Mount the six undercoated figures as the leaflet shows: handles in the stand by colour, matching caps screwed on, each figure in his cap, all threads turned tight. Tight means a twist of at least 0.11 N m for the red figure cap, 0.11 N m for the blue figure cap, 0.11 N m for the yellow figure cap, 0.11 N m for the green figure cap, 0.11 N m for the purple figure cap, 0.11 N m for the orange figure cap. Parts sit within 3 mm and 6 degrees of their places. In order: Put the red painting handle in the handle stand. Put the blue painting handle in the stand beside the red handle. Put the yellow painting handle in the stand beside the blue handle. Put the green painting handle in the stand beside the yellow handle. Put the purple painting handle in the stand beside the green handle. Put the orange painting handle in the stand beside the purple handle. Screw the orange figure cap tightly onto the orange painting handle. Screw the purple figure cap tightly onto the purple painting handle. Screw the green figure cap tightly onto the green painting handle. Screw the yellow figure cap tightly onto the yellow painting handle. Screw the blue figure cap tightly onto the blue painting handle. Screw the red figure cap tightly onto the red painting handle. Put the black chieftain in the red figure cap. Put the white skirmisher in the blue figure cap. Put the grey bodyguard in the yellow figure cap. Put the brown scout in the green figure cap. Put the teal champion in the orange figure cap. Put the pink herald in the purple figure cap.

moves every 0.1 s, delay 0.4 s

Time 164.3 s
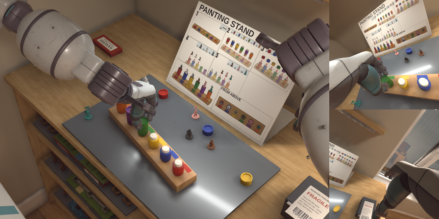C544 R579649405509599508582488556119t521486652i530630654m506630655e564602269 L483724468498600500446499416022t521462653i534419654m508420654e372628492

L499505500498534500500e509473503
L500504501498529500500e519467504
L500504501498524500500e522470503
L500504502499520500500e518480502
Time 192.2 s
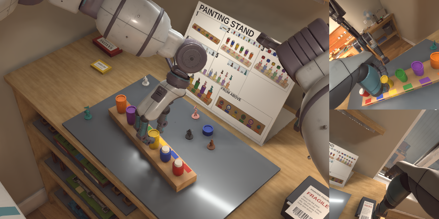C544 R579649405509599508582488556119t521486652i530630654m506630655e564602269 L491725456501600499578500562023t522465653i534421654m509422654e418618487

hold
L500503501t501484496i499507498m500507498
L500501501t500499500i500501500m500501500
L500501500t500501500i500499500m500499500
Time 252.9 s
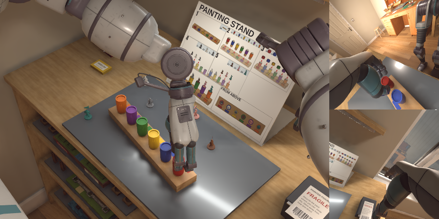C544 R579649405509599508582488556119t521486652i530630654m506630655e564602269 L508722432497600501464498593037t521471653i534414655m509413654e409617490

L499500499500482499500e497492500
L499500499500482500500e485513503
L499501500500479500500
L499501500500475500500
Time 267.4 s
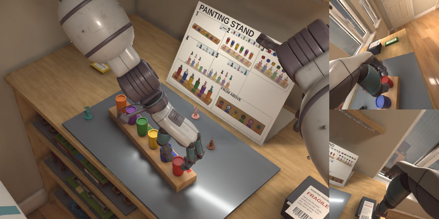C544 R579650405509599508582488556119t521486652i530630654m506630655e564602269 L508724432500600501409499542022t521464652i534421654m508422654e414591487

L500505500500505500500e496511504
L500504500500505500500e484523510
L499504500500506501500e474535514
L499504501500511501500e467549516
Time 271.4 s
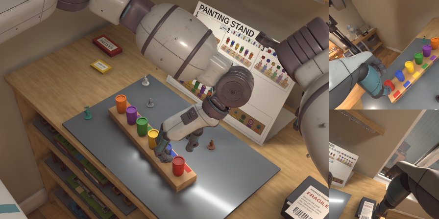C544 R579649405509599508582488556119t521486652i530630654m506630655e564602269 L508714432495600509594502533042t523474653i533410655m509411654e447614473

hold
hold
hold
hold
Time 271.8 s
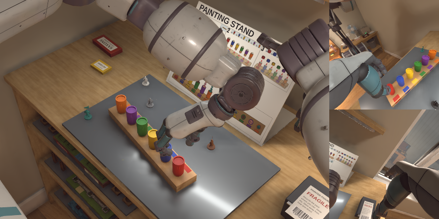C544 R579649405509599508582488556119t521486652i530630654m506630655e564602269 L507708431490598518594504533042t522473653i533411655m509411654e452608469

hold
hold
Lt499504501i499494502m500505498
Lt499516502i496481503m498520485
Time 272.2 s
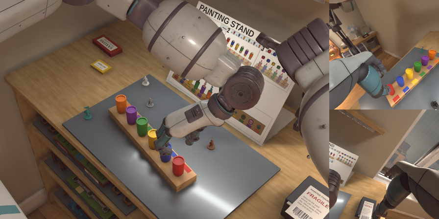C544 R579649405509599508582488556119t521486652i530630654m506630655e564602269 L508708431490598518594504533042t522473653i533411655m509411654e452608469

Lt500529501i495471501m498532463
Lt500532498i491471496m500527452
Lt500524496i493480495m501512463
Li494491497m501502478
hold
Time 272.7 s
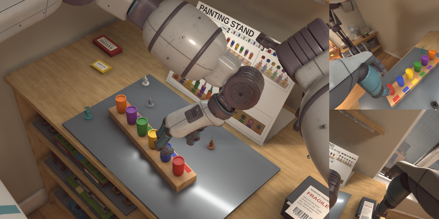C544 R579649405509599508582488556119t521486652i530630654m506630655e564602269 L508708431490598518594504533048t521479655i532402657m508420649e452608469

Li499498499m500500495
hold
hold
hold
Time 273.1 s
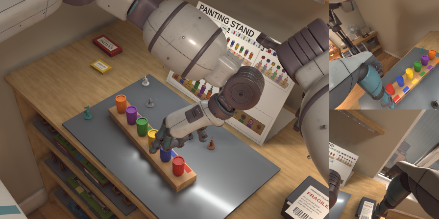C544 R579649405509599508582488556119t521486652i530630654m506630655e564602269 L508708431490598518594504533082t521512652i523373654m508446598e452608469

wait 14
L501500505500493500500t500493502i500508502
L503502511500486500500t500490502i500512502
L505506519500478500500t500488501i500513501
L506511525500472500500t500488500i500511500e486512510
L507515532500465500500t500490500i500510500e482515512
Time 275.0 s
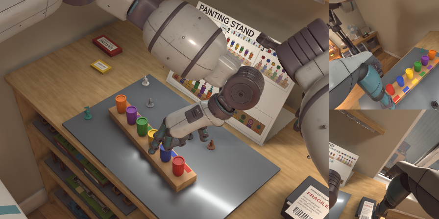C544 R579649405509599508582488556119t521486652i530630654m506630655e564602269 L508708431490598518594504533085t521513652i522371653m508446593e452608469

L508518536500461500500t500491500i500510499e478518513
L508521537500460500500t500491499i500510493e476521513
L507522537500461499500t500491494i501510488e476520513
L507524537500461499500t501490487i502509484e475520512
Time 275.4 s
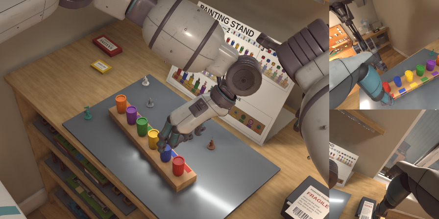C544 R579649405509599508582488556119t521486652i530630654m506630655e564602269 L509710437485598515581504558063t521499654i522386654m508446593e448612472

L508525538500462499500t503490483i503509488e475520511
L507527536500465499500t502494487i502509494e477521509
L506528533500469498500t501494492i501503498e480520507
L506524528501475498500t500495497i500503500e484516505
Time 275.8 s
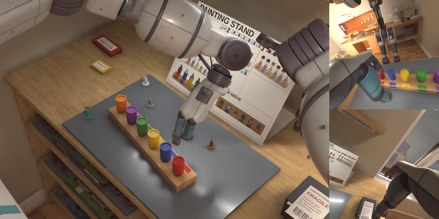C544 R579649405509599508582488556119t521486652i530630654m506630655e564602269 L512718451478597505539504592043t521487652i522401647m508446593e440620477

L505519521501483498500t500497499e490512502
L502515511501490499500
L501510507501495499500t500498500
Li500501499
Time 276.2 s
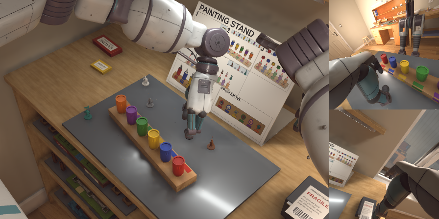C544 R579649405509599508582488556119t521486652i530630654m506630655e564602269 L515728465478597494491504600027t524476634i525412635m508446593e432629480

L500502501500499500500t500497499i500503498m500500497
Lt500498500i500500499m501500500
Lt500499500i500499500m500500501
hold
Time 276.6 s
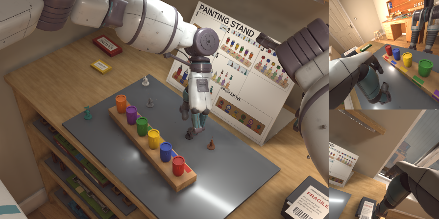C544 R579649405509599508582488556119t521486652i530630654m506630655e564602269 L517734471480598491474503596023t524473633i525413636m508446593e429632480

Li500499501
hold
hold
hold
hold
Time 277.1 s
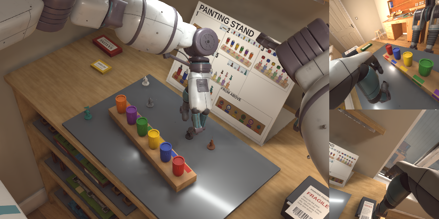C544 R579649405509599508582488556119t521486652i530630654m506630655e564602269 L517735471480598491473503596020t524470633i525413635m508446593e429633480

hold
L501500500
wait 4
Le495508501
Le490517501
Le488523500
Le489523498
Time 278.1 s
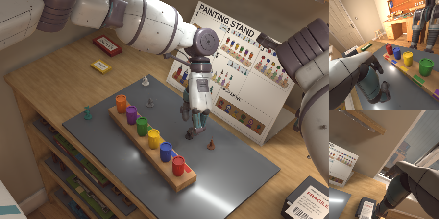C544 R579649405509599508582488556119t521486652i530630654m506630655e564602269 L517735471480598491473503596020t524470633i525413635m508446593e430633480

Le490523496
Le491524495
L499501500e492525494
Le493524494
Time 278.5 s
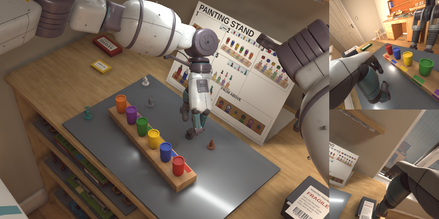C544 R579649405509599508582488556119t521486652i530630654m506630655e564602269 L517735471480598491473503596020t524470633i525413635m508446593e427639481

Le494524493
Le496524491
L500500500e497524490
Le498523489
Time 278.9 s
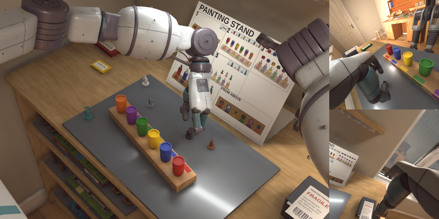C544 R579649405509599508582488556119t521486652i530630654m506630655e564602269 L517735471480598491473504596020t524470633i525413635m508446593e423648479

Le499524488
Le500524487
Le501523487
Le502523486
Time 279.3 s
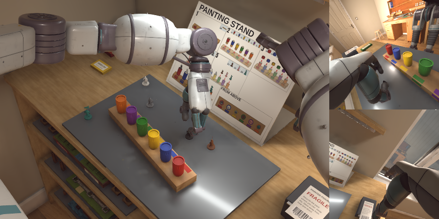C544 R579649405509599508582488556119t521486652i530630654m506630655e564602269 L517734472480598491473504596020t524470633i525413635m508446593e421658476

Le503522484
L500500500e504520484
Le503513489
hold
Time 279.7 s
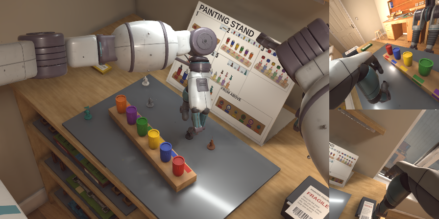C544 R579649405509599508582488556119t521486652i530630654m506630655e564602269 L517735471480598490473504596020t524470633i525413635m508446593e421668471

hold
hold
L500505500
L500511499
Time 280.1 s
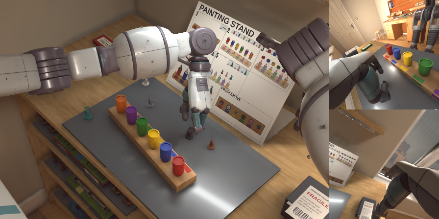C544 R579649405509599508582488556119t521486652i530630654m506630655e564602269 L517735471480598490473504596020t524470633i525413635m508446593e422676465

L501516499500500499500
L502519499
L501520499500501500500
L500518499
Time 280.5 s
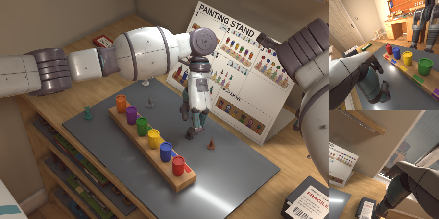C544 R579649405509599508582488556119t521486652i530630654m506630655e564602269 L517735472480598491473504596020t524470633i525413635m508446593e423676465

L500513501
L500509500
L500507500
L500506500
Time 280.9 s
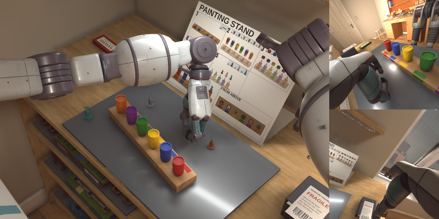C544 R579649405509599508582488556119t521486652i530630654m506630655e564602269 L518743471481598491473504596020t524470633i525413635m508446593e424678463

L500504500
hold
hold
hold
